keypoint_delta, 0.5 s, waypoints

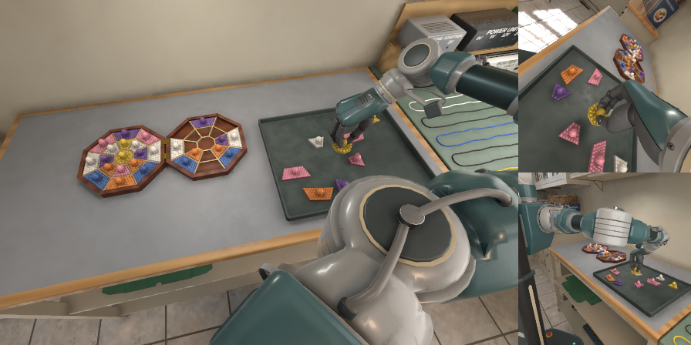R 221 464 397, 0 100 1, -99 0 -16, 8, tips 15 34 124, 24 57 126, 6 56 125, -10 43 56, -22 42 51. Base. Head -46 57. Camera 1345, 0 84 54, 100 0 0

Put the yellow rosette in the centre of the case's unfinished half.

R366494512490498513508499508t501516495i498491497m500493497r500500500l501499501 B500500500 E500500
